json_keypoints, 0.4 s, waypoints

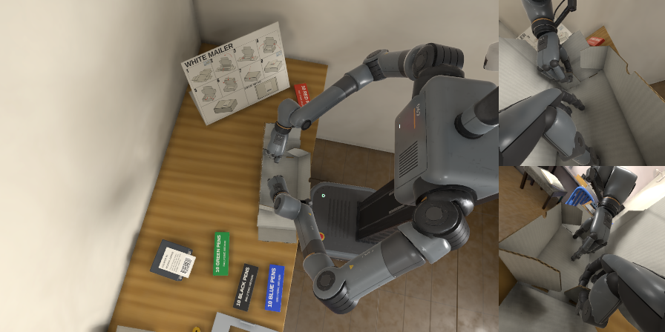R 464 -96 40, 15 -1 -99, 17 99 1, 0, tips 17 37 106, 24 51 110, 6 45 62, -14 43 56. L 430 48 18, 1 -1 -100, -37 93 -1, 56, tips 16 4 124, 28 -94 125, 6 -44 73, -13 -41 66. Base. Camera 486 406 1309, 6 -33 -94, -99 -15 -1
{"right": {"points": [446.7, -94.4, 158.8, 462.7, -105.6, 40.0, 466.0, -85.9, 40.3], "thumb": [16.5, 37.1, 105.9], "index": [24.3, 51.2, 109.9], "middle": [5.6, 45.4, 61.9], "ring": [-13.6, 43.0, 56.3]}, "left": {"points": [429.6, 48.8, 137.6, 416.0, 82.9, 17.1, 444.4, 12.3, 18.0], "thumb": [15.8, 3.6, 123.9], "index": [27.9, -94.1, 125.5], "middle": [5.6, -43.8, 73.1], "ring": [-13.2, -40.8, 65.6]}, "base": [0.0, 0.0, 0.000]}

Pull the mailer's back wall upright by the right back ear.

{"right": {"points": [450.0, -94.4, 142.3, 461.7, -105.8, 23.0, 464.9, -85.7, 23.1], "thumb": [21.3, 58.2, 94.8], "index": [23.3, 30.6, 91.1], "middle": [5.6, 45.0, 63.6], "ring": [-13.5, 43.0, 56.3]}, "left": {"points": [427.4, 53.2, 118.4, 412.6, 89.2, -1.6, 441.5, 16.9, -1.6], "thumb": [17.0, 3.6, 123.9], "index": [27.8, -96.9, 125.1], "middle": [5.6, -43.9, 72.8], "ring": [-13.2, -40.8, 64.8]}}
